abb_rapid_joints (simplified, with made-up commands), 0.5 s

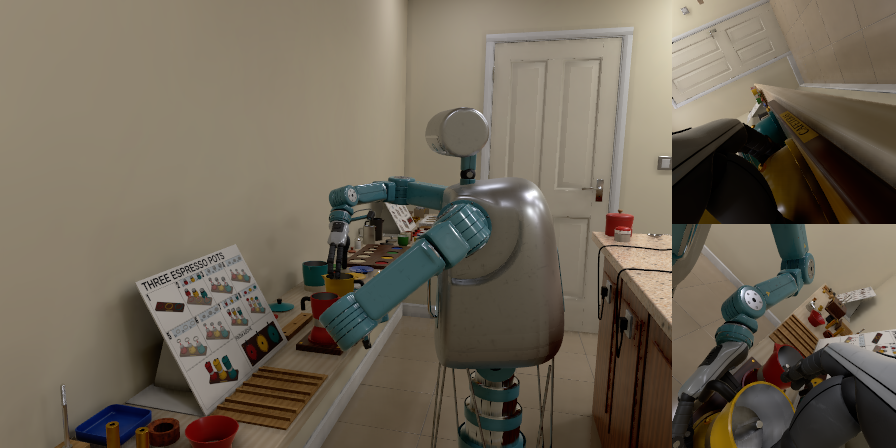R joints 105 38 -93 108 111 -56 -29, 438 -49 179, 0 0 -100, -5 100 0, 96, tips 15 -9 124, 23 101 126, 6 103 125. L joints 60 34 -98 119 -29 -34 4, 433 -44 44, 89 -30 -34, 31 95 0, 76, tips 15 -3 125, 23 -97 127, 6 -92 126. Torso joints 259. Base. Camera -18 1403 551, 30 -94 -16, -95 -31 0
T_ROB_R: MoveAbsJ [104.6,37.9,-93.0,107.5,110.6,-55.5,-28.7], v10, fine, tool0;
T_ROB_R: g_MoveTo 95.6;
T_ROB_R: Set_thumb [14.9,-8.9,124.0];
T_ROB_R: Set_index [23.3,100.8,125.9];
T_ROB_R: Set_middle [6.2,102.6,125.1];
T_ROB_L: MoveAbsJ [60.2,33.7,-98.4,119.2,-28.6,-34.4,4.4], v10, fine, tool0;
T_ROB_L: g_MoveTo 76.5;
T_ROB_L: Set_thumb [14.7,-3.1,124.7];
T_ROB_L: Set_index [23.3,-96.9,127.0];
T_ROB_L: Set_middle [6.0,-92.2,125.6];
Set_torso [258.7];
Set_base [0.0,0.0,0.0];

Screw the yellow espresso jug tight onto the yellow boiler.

T_ROB_R: MoveAbsJ [97.5,23.1,-85.8,84.0,123.9,-86.4,-79.6], v200, fine, tool0;
T_ROB_R: g_MoveTo 93.6;
T_ROB_R: Set_thumb [14.9,-4.9,124.0];
T_ROB_R: Set_index [24.3,100.8,124.9];
T_ROB_R: Set_middle [6.2,98.6,125.1];
T_ROB_L: MoveAbsJ [60.3,33.4,-98.6,118.8,-28.4,-34.4,4.1], v10, fine, tool0;
T_ROB_L: g_MoveTo 61.5;
T_ROB_L: Set_thumb [16.7,-45.2,117.6];
T_ROB_L: Set_index [22.6,-84.7,129.0];
T_ROB_L: Set_middle [7.2,-69.9,122.5];
Set_base [-0.1,0.0,0.0];
